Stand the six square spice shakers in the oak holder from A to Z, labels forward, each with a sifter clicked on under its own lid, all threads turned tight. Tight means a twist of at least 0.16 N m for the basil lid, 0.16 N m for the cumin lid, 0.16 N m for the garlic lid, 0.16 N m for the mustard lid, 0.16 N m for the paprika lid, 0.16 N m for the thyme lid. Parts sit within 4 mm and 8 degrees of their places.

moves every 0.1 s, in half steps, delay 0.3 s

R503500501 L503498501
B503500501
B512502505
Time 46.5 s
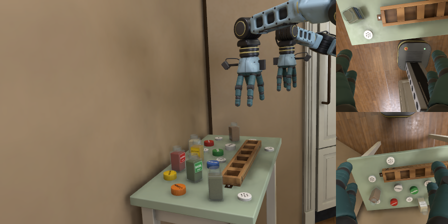C509 R624532550500600500445500417112t519434631i519566631m481566631r481434631e685489594 L565532478500600500555500583112t519566631i519434631m481434631r481566631e606473414

B523504510
B534506515
R492502502 B542507518
B547508520
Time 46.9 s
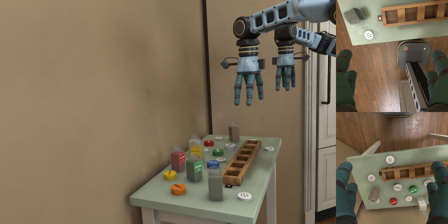C509 R620532551500600500446500416112t519434631i519566631m481566631r481434631e679490596 L561532478500600500554500584112t519566631i519434631m481434631r481566631e602473415

B549508520
B548508520
B543507519
B536506516
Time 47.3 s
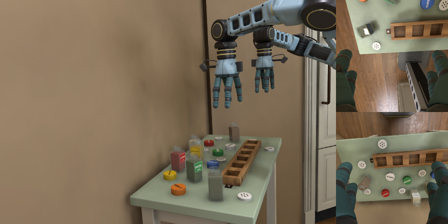C509 R596532555501600500451500413112t519434631i519566631m481566631r481434631e654490603 L542533479500600500549500587112t519566631i519434631m481434631r481566631e588473417

B528504512
B517503507
hold
hold
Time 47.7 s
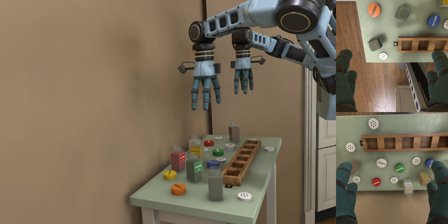C509 R577532556501600500455500411112t519434631i519566631m481566631r481434631e634489607 L527533477500600500545500589112t519566631i519434631m481434631r481566631e577473418

B500500500
L502498499
L494498494502500499500
L493494483504502498500
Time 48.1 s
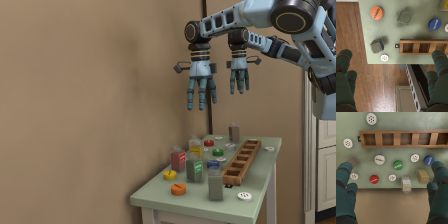C509 R577531556500600500456500410112t519434631i519566631m481566631r481434631e632489607 L527532477500600500544500590112t519566631i519434631m481434631r481566631e576473418

L503484467506504499500e518504474
L509478452509506500500e527504465
L511474444512508501500e532510458
L511474440516512500500e534520450
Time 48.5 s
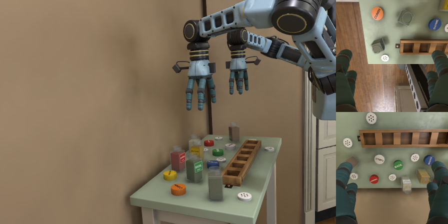C509 R575532556501600500456500410112t519434631i519566631m481566631r481434631e631489607 L525531474501600502545498589112t519566631i519434631m481434631r481566631e577474415

L512478437520516499500e536530444
L519484438526522498500e538542439
L527490445530530497500e536552440
L534496457535538497500e531564443
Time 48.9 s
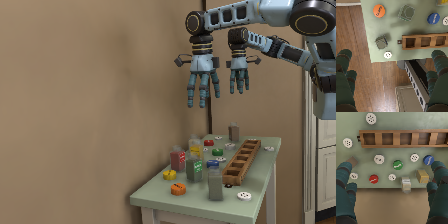C509 R576532556500600500456500410112t519434631i519566631m481566631r481434631e631490607 L527527464501599512551489585112t519566631i519434631m481434631r481566631e583478406

L538500473538546500500e521576450
L542504494542556502500e510584459
L544506515546564505500e496590471
L548504538548574509500e478594484
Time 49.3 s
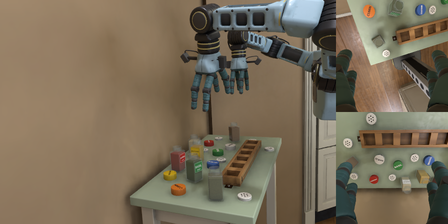C509 R576532556500600500456500410112t519434631i519566631m481566631r481434631e631489607 L532526455507594533568471568112t519566631i519434631m481434631r481566631e589490395

L547502563551580511500e457598500
L545500589553584510500e434596524
Re499500498 L538502618554582508500e411588550
L523514637541572505500e393570575
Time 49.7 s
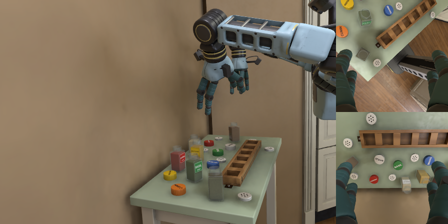C509 R576532556500600500456500410112t519434631i519566631m481566631r481434631e631489607 L540526461522582554590461522112t519566631i519434631m481434631r481566631e587506391

L505534649520556508500e389546598
L490558651496540514500e396514610
L483572643477530521500e409486614
L484574627467522531500e423466616
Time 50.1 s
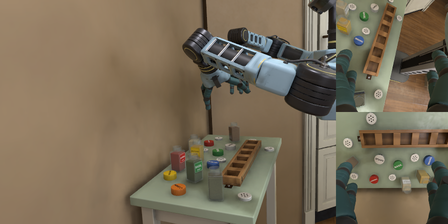C509 R576532556500600500456500410112t519434631i519566631m481566631r481434631e631489607 L544529484546568557589466469112t519566631i519434631m481434631r481566631e570520403

Re499500498 L482570607463518540500e441452611
L476560587461516546500e458442604
L470548568462514548500e472434596
L465536548465510548500e483436584
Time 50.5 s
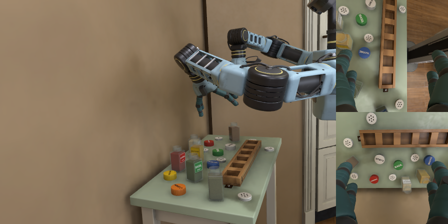C509 R576532556500600500456500410112t519434631i519566631m481566631r481434631e631489607 L541542508542583536587474458112t519566631i519434631m481434631r481566631e555515424

L462524534468508546500e493440572
L461514521472506542500e500446559
L465506512479504536500e502460546
L473502505485502526500e504470532
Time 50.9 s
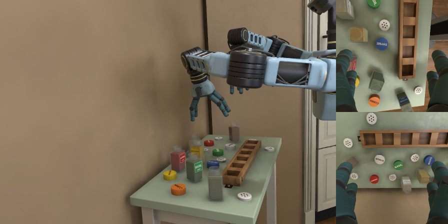C509 R576532556500600500456500410112t519434631i519566631m481566631r481434631e631489607 L535550518519597512588489454112t519566631i519434631m481434631r481566631e551504439

L483500502491502516500
L493498499496500509500
hold
L502498499
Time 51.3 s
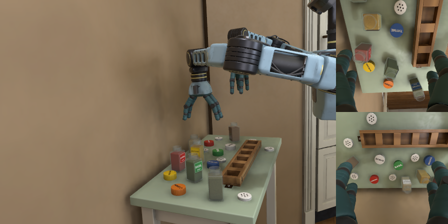C509 R576532556500600500456500410112t519434631i519566631m481566631r481434631e631489607 L529551519502600500588499453112t519566631i519434631m481434631r481566631e552497446

hold
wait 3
L504498498
hold
hold
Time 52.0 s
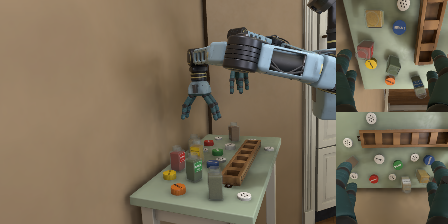C509 R576532556500600500456500410112t519434631i519566631m481566631r481434631e631489607 L529551519500600500588500453112t519566631i519434631m481434631r481566631e552497446

hold
R503504505500498500500t500506500i500494500m500494500r500506500 L504502503t500494500i500506500m500506500r500494500
R504512516500494500500t500512500i500488500m500488500r500512500 L503506505t500488500i500512500m500512500r500488500
R505530538500486500500t500512500 L500516513t500488500i500512500m500512500r500488500
R508548562500480500500t500511500i500489500m500489500r500511500 L498526522t500489500i500511500m500511500r500489500
R508564582500474500500t500511500i500489500m500489500r500511500 L496534531t500489500i500511500m500511500r500489500
R511572594500470500500t500511500i500489500m500489500r500511500 L496538536t500489500i500511500m500511500r500489500
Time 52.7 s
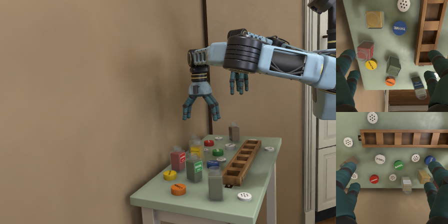C509 R576534559500600500459500409096t519444631i519557632m481557632r481444632e633491609 L529552520500600500588500453096t519556631i519443631m481443631r481557631e552498447

R511574596500468500500t500504500i500490500m500490500r500510500 L496540536t500497500i500501500m500501500r500499500
R511576596500468500500t500503500i500494500m500494500r500506500 L496542534t500496500i500508500m500508500r500492500
R511574596503468501500t500503500 L495542532t500497500i500504500m500504500r500496500
R509574597503466501500t500505500i500494500m500494500r500506500 L495542532i500504500m500504500r500496500
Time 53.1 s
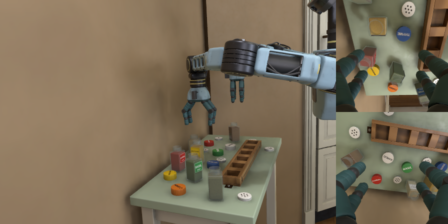C509 R577547575500600499476499403073t519456631i519545632m481545632r481455632e641499617 L528559526500600499588499453074t519544631i519454631m481454631r481546631e551501453

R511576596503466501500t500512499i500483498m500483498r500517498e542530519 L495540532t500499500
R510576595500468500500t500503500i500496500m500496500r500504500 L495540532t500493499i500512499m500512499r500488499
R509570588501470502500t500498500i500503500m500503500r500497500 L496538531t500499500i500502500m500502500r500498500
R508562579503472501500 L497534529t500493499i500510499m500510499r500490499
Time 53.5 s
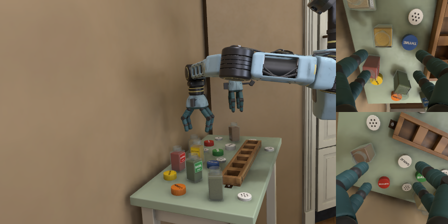C509 R579561593500600499497499400061t519461631i519538631m481538631r481462631e649507622 L526567533500600499588500453069t519542631i519457631m481457631r481543631e551505460

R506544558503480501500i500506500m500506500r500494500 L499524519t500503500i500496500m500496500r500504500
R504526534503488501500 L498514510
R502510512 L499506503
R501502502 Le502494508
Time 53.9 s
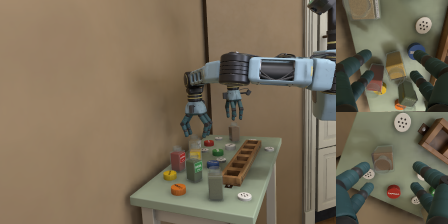C509 R580573608500600500514500401064t519460631i519540631m481540631r481460631e655512624 L525573538500600499588500453057t519537631i519464631m481464631r481536631e551508466

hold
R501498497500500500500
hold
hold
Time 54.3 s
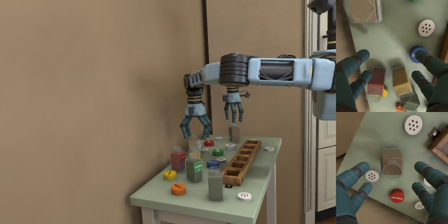C509 R580574610500600500516500401066t519459631i519541631m481541631r481459631e655512624 L525574539500600500588500453066t519541631i519459631m481459631r481541631e551508467

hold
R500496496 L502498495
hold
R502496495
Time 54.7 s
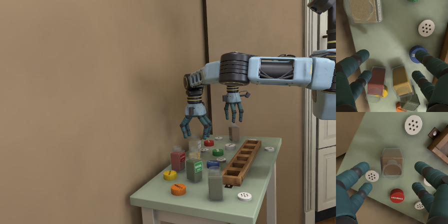C509 R580574610500600500516500401066t519459631i519541631m481541631r481459631e655512624 L525574539500600500588500453066t519541631i519459631m481459631r481541631e551508467

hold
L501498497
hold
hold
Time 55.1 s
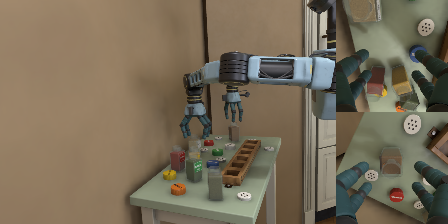C509 R580574609500600500516500401066t519459631i519541631m481541631r481459631e655512624 L525574538500600500588500453066t519541631i519459631m481459631r481541631e551508467

R502514499t500505500i500495500m500495500r500505500 L501498493500492500500
R500530500 L501498488500480500500
R500546500 L497494477500450500500
R501554497t500505500i500495500m500495500r500505500 L494492463500422500500
R501548497t500505500i500495500m500495500r500505500 L492492450500396500500
R503536496t500505500i500495500m500495500r500505500 L490494444500384500500
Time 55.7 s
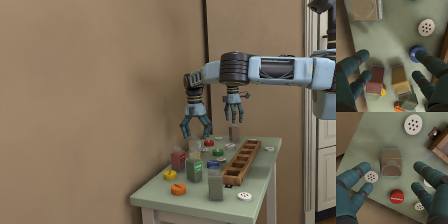C509 R580577610500600500516500401058t519463631i519537631m481537631r481463631e655513624 L525574537500600500592500460066t519541631i519459631m481459631r481541631e551507465

R503520496t500505500i500495500m500495500r500505500 L490496444500378500500
Rt500505500i500495500m500495500r500505500 L490498444500376500500
Rt500505500i500495500m500495500r500505500 L490500444500374500500
Rt500500499i500499500m500495500r500505500 L490502444500376500500e502488458
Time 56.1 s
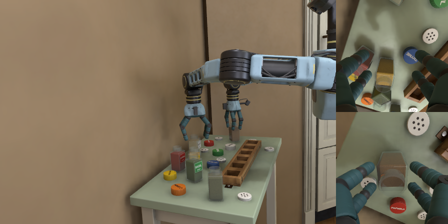C509 R580585610501600500516500401048t519468631i519532631m481532631r481468631e654516624 L523573529500600500597500523066t519541631i519459631m481459631r481541631e550505457

Rt500504499i500494499m500494499r500505499 L491504446500382500500e503488462
Rt500510497i500484496m500485496r500515496 L492508452500394500500
Rt500517495i500475492m500476492r500524492 L495506464500424500500
Rt500518495i500474491m500474491r500526491 L498504479500454500500
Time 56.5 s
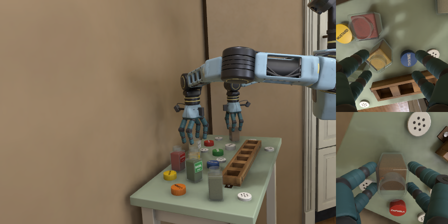C509 R580586609500600500516500401044t519471631i519530632m481530632r481471632e654516624 L521573519500600500553500585066t519541631i519459631m481459631r481541631e550503448

L499500489500478500500
Rt500516496
hold
hold
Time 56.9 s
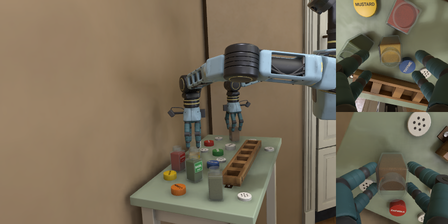C509 R580586609500600500516500401040t519473630i519529631m481528631r481472631e654516624 L520574514500600500511500599066t519541631i519459631m481459631r481541631e551503444

L504514498t500495500i500505500m500505500r500495500
L504530498
L504548500t500495500
L502554499t500495500i500505500m500505500r500495500
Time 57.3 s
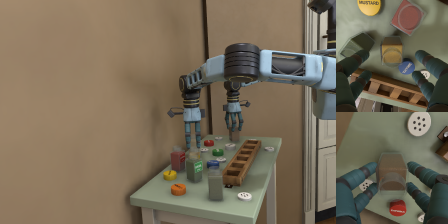C509 R580586609500600500516500401040t519473630i519529631m481528631r481472631e654516624 L520574513500600500509500600065t519541631i519459631m481459631r481541631e551503444

L502548499500500500500t500495500i500505500m500505500r500495500
L502536499t500495500i500505500m500505500r500495500
L504520498t500495500i500505500m500505500r500495500
Lt500495500i500505500m500505500r500495500
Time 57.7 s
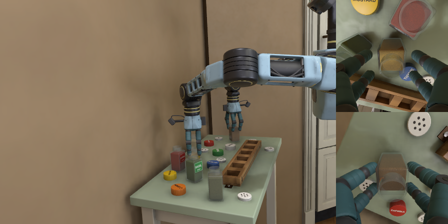C509 R580586609500600500516500401040t519473630i519529631m481528631r481472631e654516624 L520584514500600500509500600052t519534631i519465631m481465631r481535631e550507446

Lt500495500i500505500m500505500r500495500
Lt500500501i500505500m500505500r500495500
Lt500497499i500505499m500505499r500495499
Lt500490497i500515496m500515496r500485496
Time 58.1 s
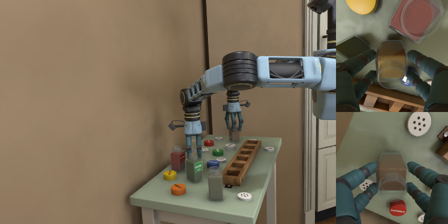C509 R580586609500600500516500401040t519473630i519529631m481528631r481472631e654516624 L520586514500600500509500600043t519529631i519470631m481470631r481530631e550508446

Lt500484495i500524493m500524493r500476493
L502498499t500483495i500526491m500526491r500474491
L502488499500496500500i500525492m500525492r500475492
L504474500500488500500
L520450508500470500500
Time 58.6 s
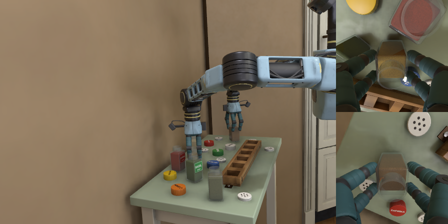C509 R580586609500600500516500401040t519473630i519529631m481528631r481472631e654516624 L520586514500600500509500600040t519528630i519471631m481471631r481528631e550508446

L543434518500452500500
L580440535500436500500e507458512
L610462550500428500500e506460528
L632482561500426500500
